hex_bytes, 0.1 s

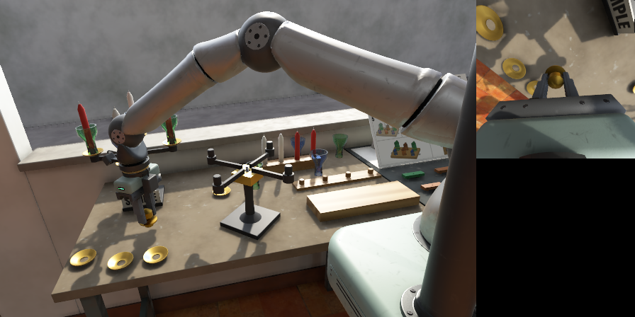R -264 419 649, 1 100 0, 38 0 92, 29. Base. Camera 488, -3 40 92, 100 7 0

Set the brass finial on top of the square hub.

70E86A74A7DB7DD646FC9800800800
